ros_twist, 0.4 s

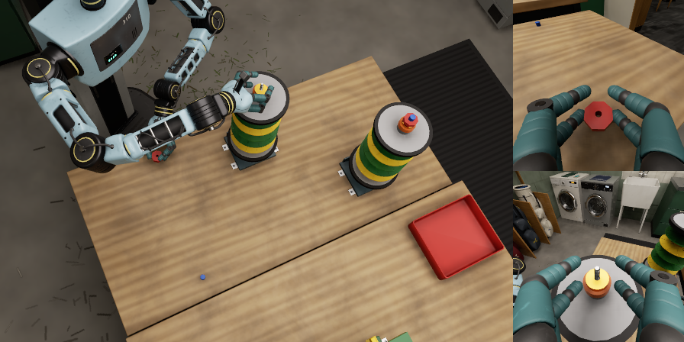R 559 69 433, 17 87 -46, 98 -18 2, 41, tips 19 -29 131, 19 28 131, -19 29 131, -19 -29 131. L 331 -144 43, 36 -79 -50, -91 -42 0, 19, tips 19 19 129, 19 -17 129, -19 -24 131, -19 24 131. Base. Camera 868 -558 1589, -14 34 -93, 82 57 8

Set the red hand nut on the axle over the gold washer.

right_twist: {linear: {x: 0.017, y: -0.167, z: -0.044}, angular: {x: 0.01, y: 0.02, z: -0.10}}
right_gripper: {position: 0.029}
right_thumb: {thumb_x: 0.000, thumb_y: 0.007, thumb_z: -0.001}
right_index: {index_x: 0.000, index_y: -0.011, index_z: -0.002}
right_middle: {middle_x: 0.000, middle_y: -0.010, middle_z: -0.002}
right_ring: {ring_x: 0.000, ring_y: 0.009, ring_z: -0.002}
left_twist: {linear: {x: 0.046, y: 0.031, z: 0.210}, angular: {x: 0.00, y: 0.01, z: 0.10}}
left_gripper: {position: 0.017}
left_thumb: {thumb_x: 0.000, thumb_y: 0.000, thumb_z: 0.000}
left_index: {index_x: 0.000, index_y: 0.000, index_z: 0.000}
left_middle: {middle_x: 0.000, middle_y: 0.000, middle_z: 0.000}
left_ring: {ring_x: 0.000, ring_y: 0.000, ring_z: 0.000}
cmd_vel: {linear: {x: 0.000, y: 0.000}, angular: {z: 0.000}}
